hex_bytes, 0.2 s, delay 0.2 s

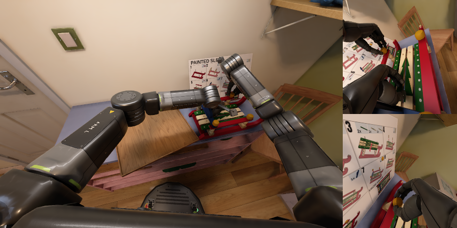R 353 442 514, 0 100 1, 96 -1 29, 20, tips 15 29 124, 24 63 125, 5 64 126, -10 43 56, -22 41 51. L 236 502 398, -1 100 0, -72 0 -69, 16, tips 15 -32 124, 24 -62 125, 6 -63 125, -10 -40 66, -21 -39 60. Base. Head 3 49. Camera 581, 0 78 63, 100 0 0

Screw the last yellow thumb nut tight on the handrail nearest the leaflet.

7FB7FE7FE80A7FA63EBF68047D18048038208037FF824804800800800800800800800800800800800800B347FD80C7FF800800800800800800800800800800800800800800800800800
